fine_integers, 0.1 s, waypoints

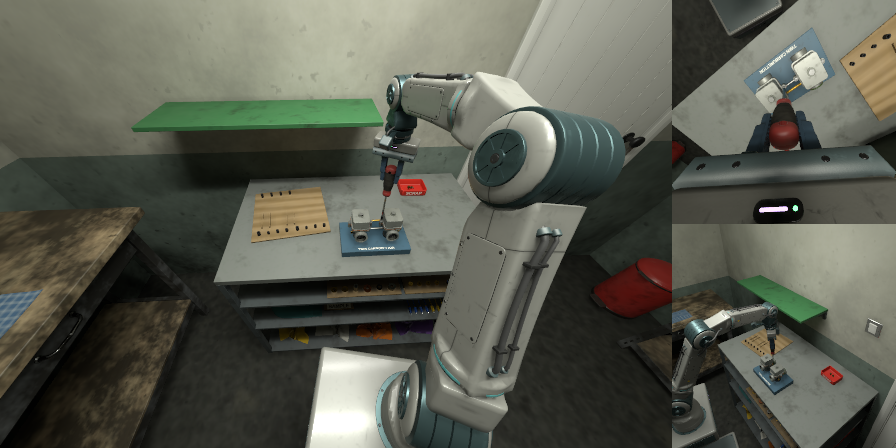R 579 77 292, 1 -1 -100, 32 95 0, 31. Camera 3 161 672, 69 9 -72, 13 -99 0
57854,7743,29155,5119,30874,-101,3093

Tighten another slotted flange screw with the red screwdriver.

57885,7780,28954,12697,28626,-146,2270
